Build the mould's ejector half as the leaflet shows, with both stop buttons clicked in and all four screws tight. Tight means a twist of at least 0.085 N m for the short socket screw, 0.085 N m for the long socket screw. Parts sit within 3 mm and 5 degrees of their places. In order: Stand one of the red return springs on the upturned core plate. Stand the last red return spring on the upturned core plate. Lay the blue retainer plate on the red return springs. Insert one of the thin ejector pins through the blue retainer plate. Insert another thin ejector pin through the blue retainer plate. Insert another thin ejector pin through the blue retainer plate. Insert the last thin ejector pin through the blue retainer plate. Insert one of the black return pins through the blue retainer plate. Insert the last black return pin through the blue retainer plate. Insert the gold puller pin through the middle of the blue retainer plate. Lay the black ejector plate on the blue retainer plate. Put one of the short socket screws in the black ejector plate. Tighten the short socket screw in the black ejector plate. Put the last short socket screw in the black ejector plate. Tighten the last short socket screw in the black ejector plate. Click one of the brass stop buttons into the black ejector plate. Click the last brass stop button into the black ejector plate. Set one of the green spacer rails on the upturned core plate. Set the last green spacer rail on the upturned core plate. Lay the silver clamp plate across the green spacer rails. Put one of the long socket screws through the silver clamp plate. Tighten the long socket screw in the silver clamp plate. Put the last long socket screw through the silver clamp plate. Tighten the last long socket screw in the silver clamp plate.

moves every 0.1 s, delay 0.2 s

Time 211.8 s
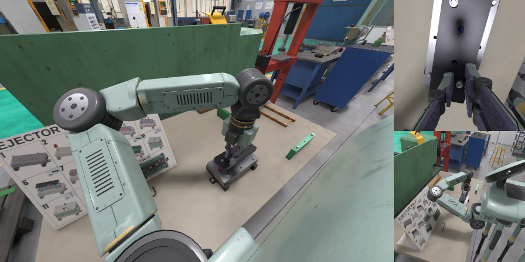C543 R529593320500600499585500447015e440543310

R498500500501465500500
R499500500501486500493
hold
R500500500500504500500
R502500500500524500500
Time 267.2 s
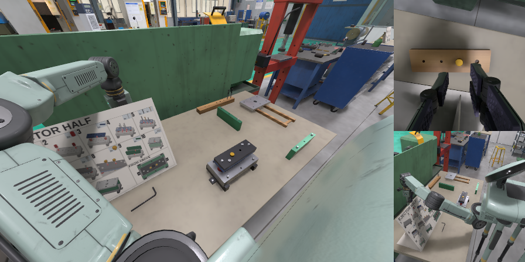C543 R419598374500600500571500570030e423533283

hold
R500510500e496507500
R499520500e490516500
R499527500e487522500
R499525500e487522500
R500516500e492514499
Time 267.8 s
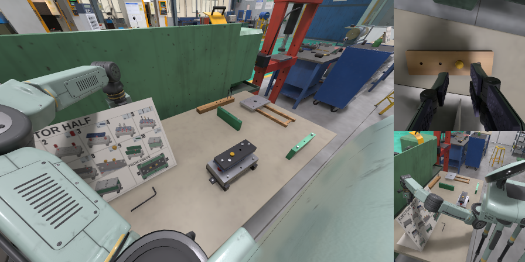C543 R418604374500600500571500570030e419538283

Re497505499
hold
hold
Re503495501
Re507488501
Re511482501
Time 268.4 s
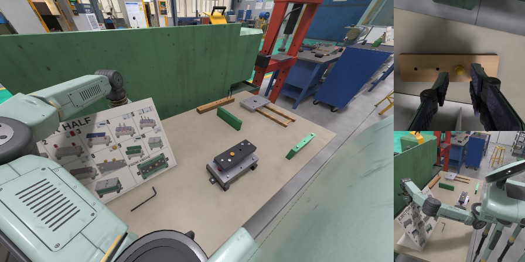C543 R418608374500600500571500570030e418541283

Re512481502
R500500500
hold
hold
hold
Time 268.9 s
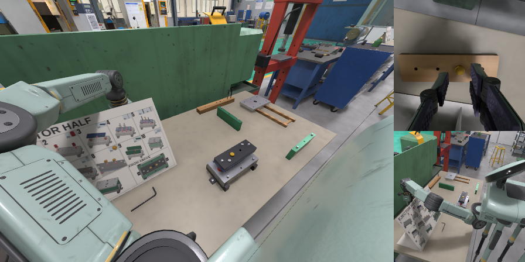C543 R418609374500600500571500570030e422535284

R500510500e496507500
R500519500e492515500
R500517500e493513500
Re497506500
hold
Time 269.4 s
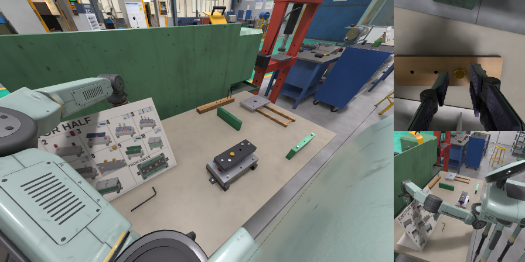C543 R418614373500600500571500570030e420539284

R500499500500500501500
hold
R500500500
Re503494501
Re508488502
